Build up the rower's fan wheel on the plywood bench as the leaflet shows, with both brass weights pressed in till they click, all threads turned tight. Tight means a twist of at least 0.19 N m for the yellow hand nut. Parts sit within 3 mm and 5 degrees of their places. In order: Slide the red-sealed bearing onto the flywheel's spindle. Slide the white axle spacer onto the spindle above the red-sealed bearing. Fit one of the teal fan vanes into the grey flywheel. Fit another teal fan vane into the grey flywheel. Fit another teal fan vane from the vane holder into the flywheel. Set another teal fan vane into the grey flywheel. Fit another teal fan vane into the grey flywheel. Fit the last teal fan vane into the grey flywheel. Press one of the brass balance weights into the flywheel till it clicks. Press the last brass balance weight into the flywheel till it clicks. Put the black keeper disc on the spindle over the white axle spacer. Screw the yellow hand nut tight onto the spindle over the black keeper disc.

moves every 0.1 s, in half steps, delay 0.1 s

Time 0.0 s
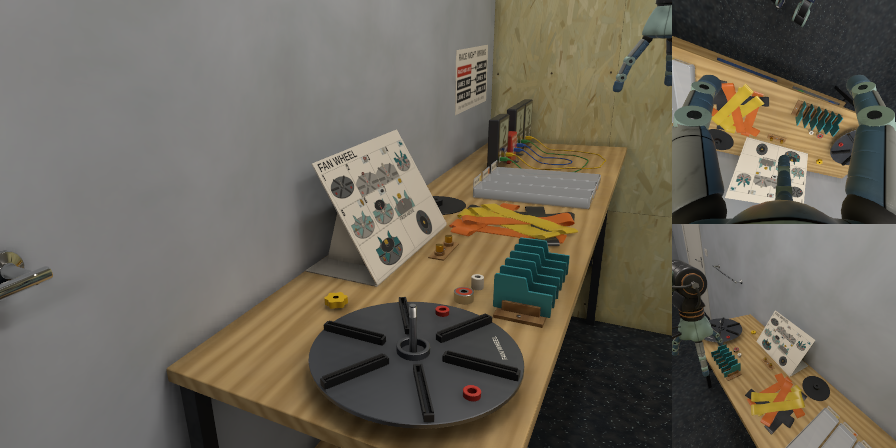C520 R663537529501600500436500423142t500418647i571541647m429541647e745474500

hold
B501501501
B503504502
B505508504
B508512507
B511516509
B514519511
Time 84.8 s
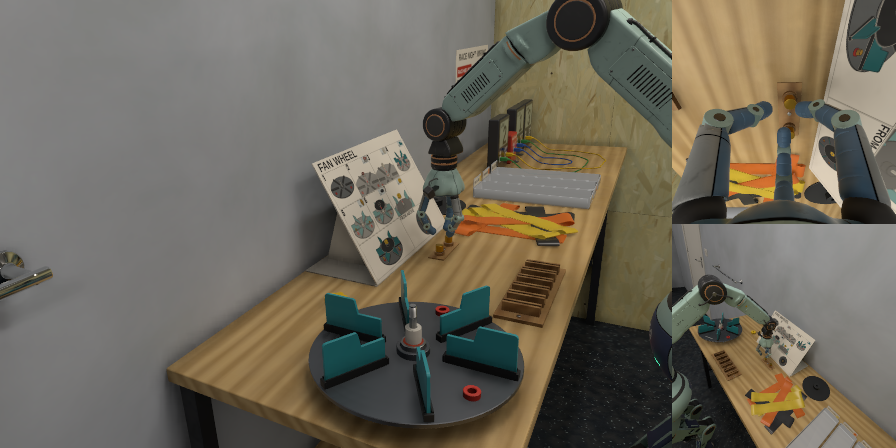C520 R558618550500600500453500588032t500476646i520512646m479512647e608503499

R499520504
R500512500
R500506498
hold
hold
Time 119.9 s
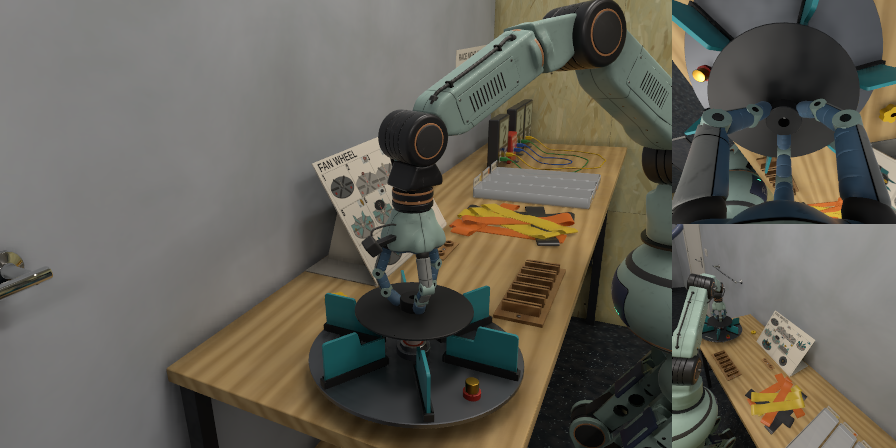C520 R524603436500600500478500597034t500476646i521512646m477513646e596510475

R500532500
R500530500
R500518500
hold
hold
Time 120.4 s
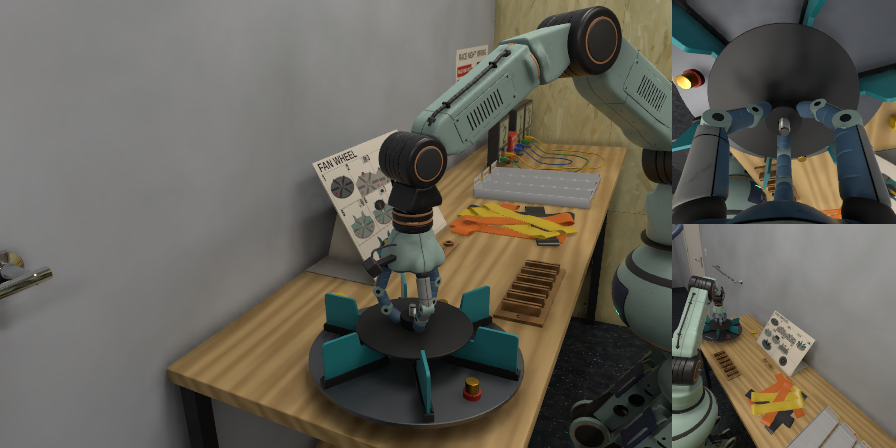C520 R524610436500600500478500597034t500476646i521512646m477513646e594512474

Rt500518492i476487487m524487488
Rt500506498i491495497m509495497
R500500500t500499500i501500500m499500500
R500498500t500497500i503501500m497501500
R500494500t500495500i504502500m496502500
R500488500t500494500i506504500m495503500
R502478500
R502470500i503502500m498501500
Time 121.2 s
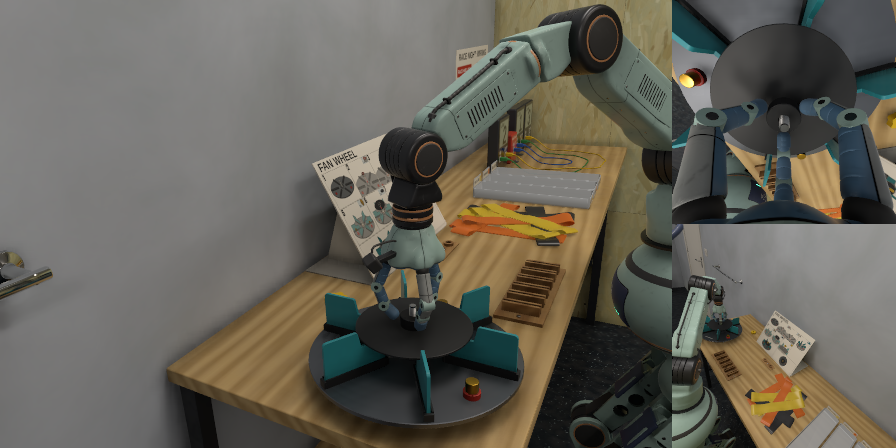C520 R524608436500600500478500597047t500469646i527515646m472516646e595512474

R500464500
R498464502t500495500i505502500m496502500
R496470511502496500500
R488476523502488500500i504502500
R478482541500478500500
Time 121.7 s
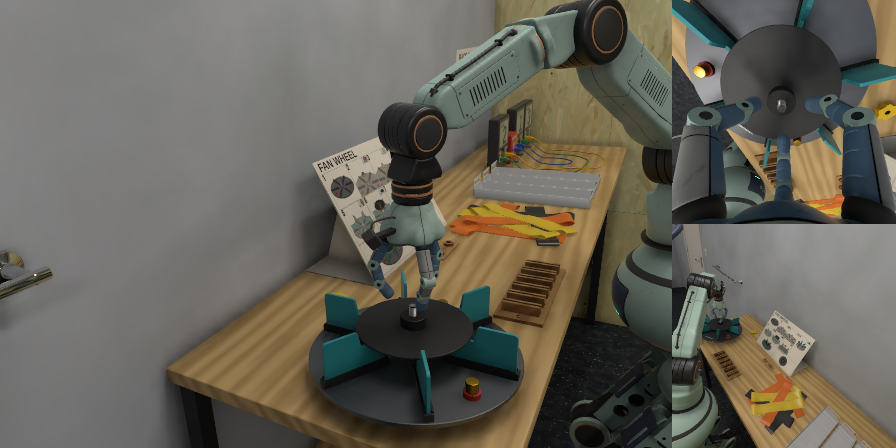C520 R523599438500600501475499597058t500463646i532518647m468518646e597509476

R468490560500470500500
R459498576500462500500m500501500
R455506585500456500500
R453518588500456500500
R453528588500456500500
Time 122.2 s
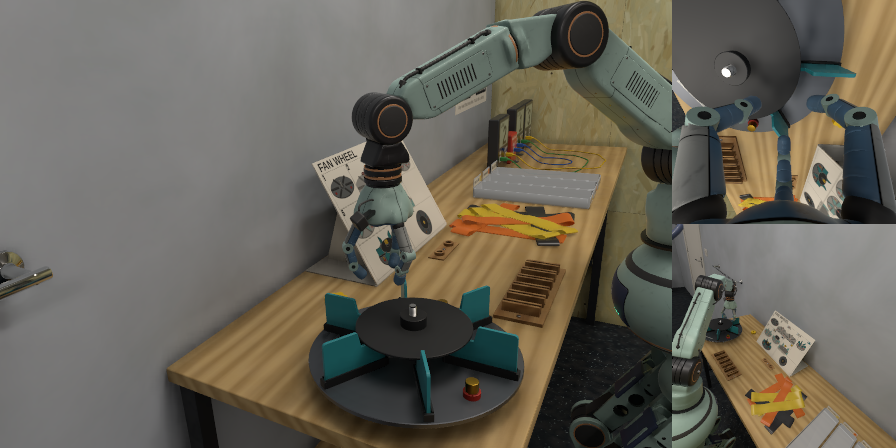C520 R513598457500600500444500583060t500462646i533519647m467519646e593510483

R453536588500454502500
R451542588502454502500
R453548588502454500500
R453552588500456500500
R458550581500460502500
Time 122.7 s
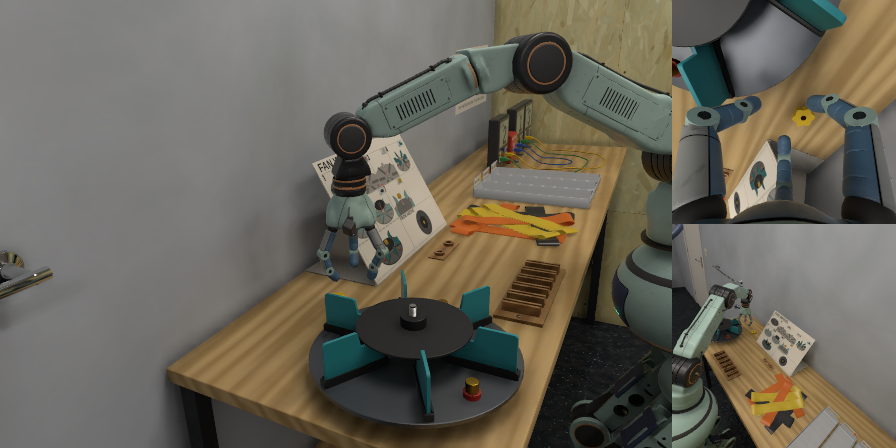C520 R499611484501600499412501548060t500462646i533519647m467519646e582524495

R465548567500466502500
R475544546500476502500
R483540528502484502500
R492530512
R498524502500498500500
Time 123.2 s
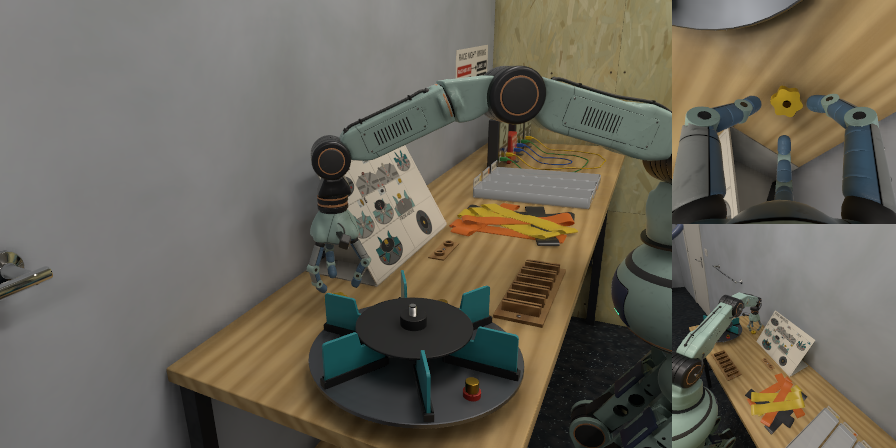C520 R494622495500600500404500529060t500462646i533519647m467519646e577534500

R500512500
R500504500
hold
R500502500
hold
hold
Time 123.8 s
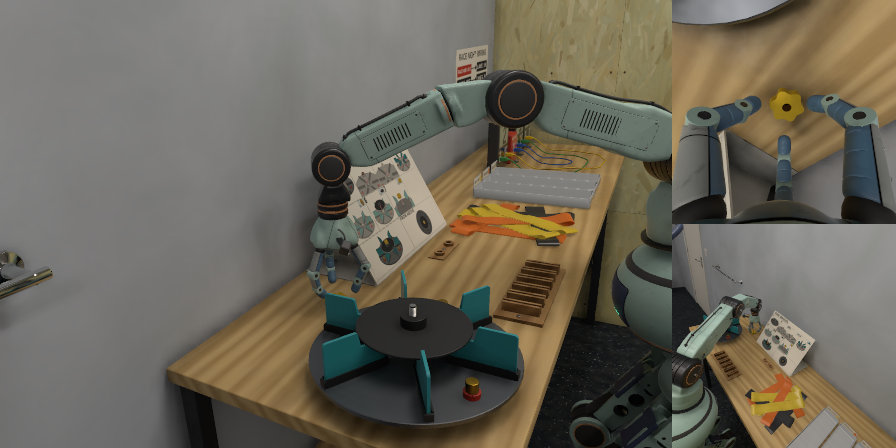C520 R494624495500600500404500529060t500462646i533519647m467519646e577535500

hold
R497508497
R494516493
R497522495t500503500i495497499m505497499
R497524497i496498500m503498500
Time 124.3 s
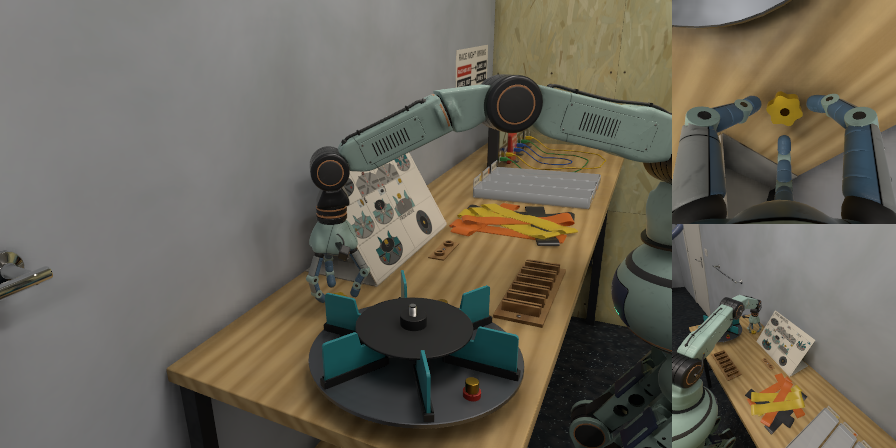C520 R493627495500600500404500529060t500462646i533519647m467519646e576537500

R500522498t500504500i496498500m503498500
R500516500t500504501i496498501m503498501
Ri496498500
Rt500504500i496498500m503498500
Rt500505500i495497500m504497500
